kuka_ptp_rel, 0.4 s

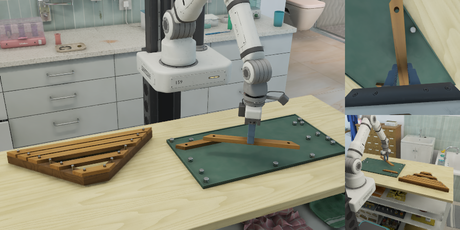R joints -2 44 98 0 38 -56, 625 23 80, 0 0 -100, 84 -54 0, 23. Torso joints 590. Base. Camera 1626 -635 746, -83 32 -45, 36 93 1

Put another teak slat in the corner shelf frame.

PTP_REL {A1 5.78, A2 -2.07, A3 3.18, A4 -0.17, A5 -1.10, A6 11.27}
GRIP(0.2)
